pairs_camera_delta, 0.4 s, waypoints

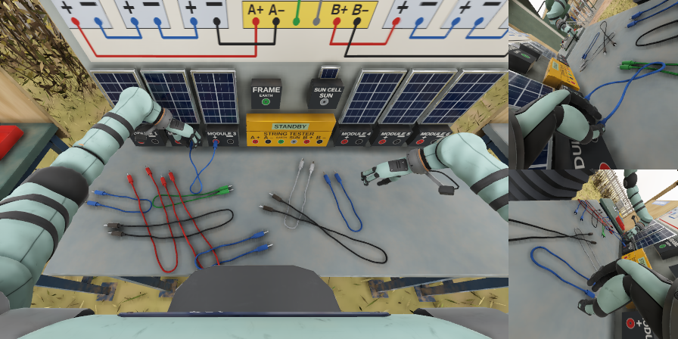R 359 39 628, 0 45 89, -99 -10 5, 26, tips 13 20 105, 18 59 105, 3 58 106. L -221 -84 720, 0 46 89, -100 -1 0, 10, tips 14 -30 103, 19 -51 106, 3 -55 106. Base. Head 0 54. Camera 631, 0 -57 -82

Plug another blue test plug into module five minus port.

R: position x=-58 y=-31 z=+61 rotation rx=+0.2 ry=-10.7 rz=-14.0 thumb thumb_x=+0 thumb_y=+0 thumb_z=+0 index index_x=+0 index_y=+0 index_z=+0 middle middle_x=+0 middle_y=+0 middle_z=+0 | L: position x=-33 y=+42 z=-66 rotation rx=+0.2 ry=-3.6 rz=-5.5 grip=+15 thumb thumb_x=-1 thumb_y=+9 thumb_z=+1 index index_x=-1 index_y=-7 index_z=+0 middle middle_x=+0 middle_y=-5 middle_z=-1 | base forward=+0 left=+0 turn_left=+0.0
